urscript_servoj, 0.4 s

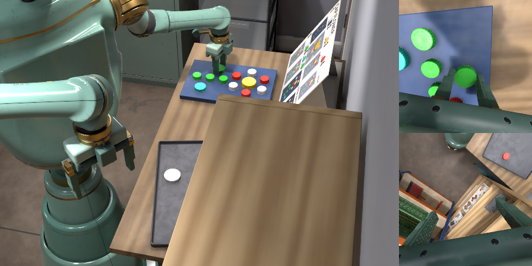R joints 123 20 -108 82 -95 106 -157, 481 -92 478, 0 0 -100, 0 100 0, 110. L joints -39 22 71 70 75 -94 -27, -93 659 37, 0 0 -100, -35 93 0, 38. Torso joints 457. Base. Camera 1225 -389 1348, -58 42 -70, 61 79 -3
servoj([2.1438, 0.3456, -1.8839, 1.4281, -1.6543, 1.8583, -2.7364]) # right
rq_move(0) # right
servoj([-0.6726, 0.3800, 1.2393, 1.2193, 1.3111, -1.6458, -0.4709]) # left
rq_move(166) # left
set_torso([0.457])
set_base([0.000, 0.000, 0.0000])

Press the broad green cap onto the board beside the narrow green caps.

servoj([-0.6710, 0.3823, 1.2384, 1.2140, 1.3106, -1.6454, -0.4714]) # left
rq_move(133) # left
set_base([0.000, 0.000, 0.0003])
